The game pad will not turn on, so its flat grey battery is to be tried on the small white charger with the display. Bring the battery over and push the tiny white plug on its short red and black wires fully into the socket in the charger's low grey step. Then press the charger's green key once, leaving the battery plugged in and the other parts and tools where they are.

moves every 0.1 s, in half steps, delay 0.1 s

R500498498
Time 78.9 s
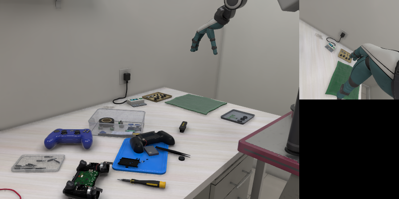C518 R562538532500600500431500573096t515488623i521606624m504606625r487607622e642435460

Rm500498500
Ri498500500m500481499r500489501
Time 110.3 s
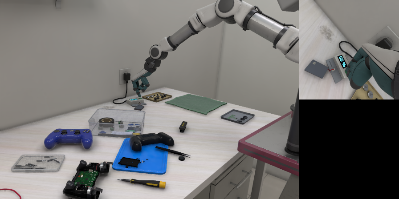C518 R494602569513599495408514535000t521544580i517551625m506544574r490540566e583496525

R500512502
R500510500
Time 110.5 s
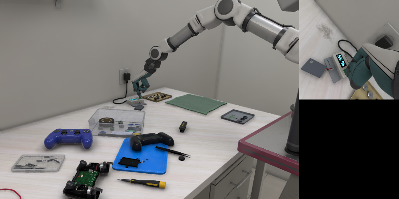C518 R493603570513599495408514535000t521544580i518547624m506544574r490540566e583497525

R502510498
Ri500501500
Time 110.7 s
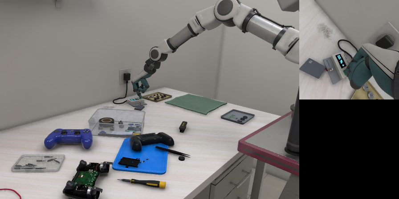C518 R493604570513599495408514535000t521544580i518545624m506544574r490540566e583497526

hold
R503506495
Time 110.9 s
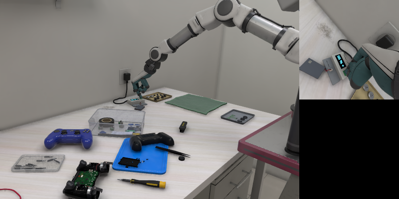C518 R493604570513599495408514535000t521544580i518543622m506544574r490540566e583497526

Ri499504502
hold
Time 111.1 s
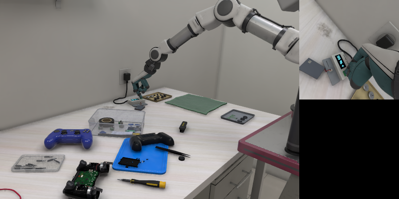C518 R493604570513599495408514535000t521544580i518543622m506544574r490540566e583497526

Ri499505502
R502498498i498507503
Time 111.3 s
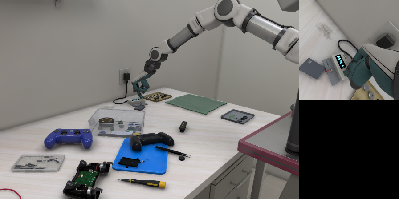C518 R493604570513599495408514535000t521544580i518542622m506544574r490540566e583497526

R502490498
R503474495i498507502
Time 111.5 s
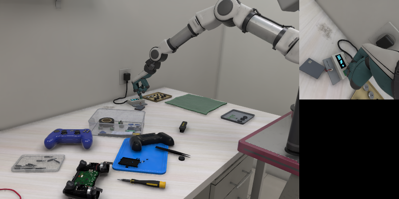C518 R493604570513599495408514535000t521544580i518544623m506544574r490540566e583497526

R509460493i498507502
R516446487i500502501
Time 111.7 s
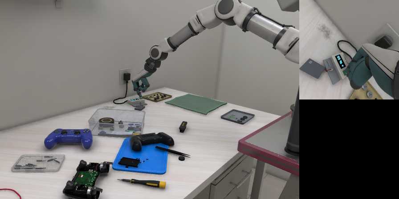C518 R494600570513599495408514535000t521544580i517550625m506544574r490540566e584494525

R526438482i500497499
R535438477i501497499
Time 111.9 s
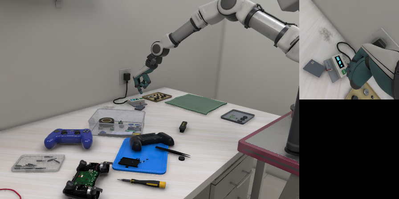C518 R497594568513599495408514535000t521544580i517550625m506544574r490540566e587489523

R539442474
R529456478i500499500
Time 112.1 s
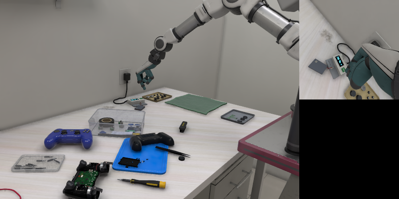C518 R501589566513599496408514536000t521544580i517548624m506544574r490540566e591482521

R520468483
R511484490
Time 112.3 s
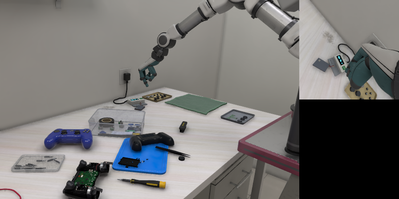C518 R503585564513599496408514535000t521544580i517548625m506544574r490540566e593479520

hold
hold
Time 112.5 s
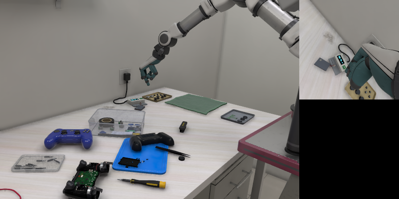C518 R503585564513599495408514535000t521544580i517547624m506544574r490540566e593478520

hold
hold
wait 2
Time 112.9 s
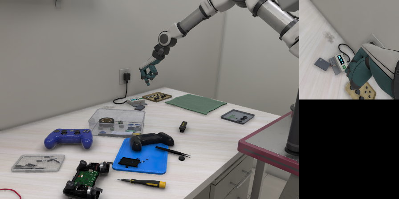C518 R503585564513599495408514535000t521544580i517547624m506544574r490540566e593478520

hold
hold
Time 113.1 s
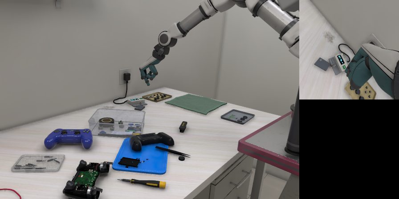C518 R503585564513599495408514535000t521544580i517547624m506544574r490540566e593478520

hold
hold
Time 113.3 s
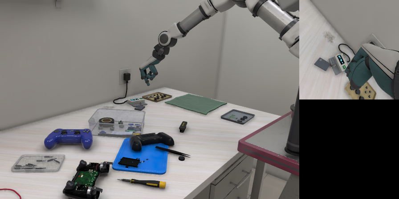C518 R503585564513599495408514535000t521544580i517547624m506544574r490540566e593478520

hold
hold
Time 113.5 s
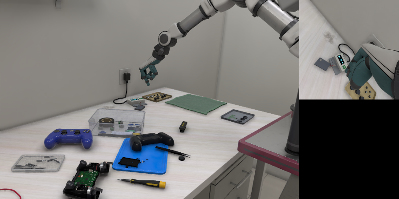C518 R503585564513599495408514535000t521544580i517547624m506544574r490540566e593478520

hold
hold
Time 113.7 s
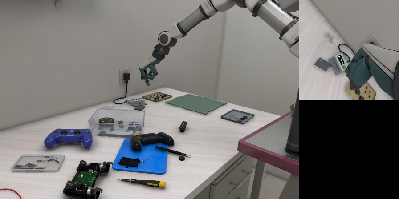C518 R503585564513599495408514535000t521544580i517547624m506544574r490540566e593478520

done
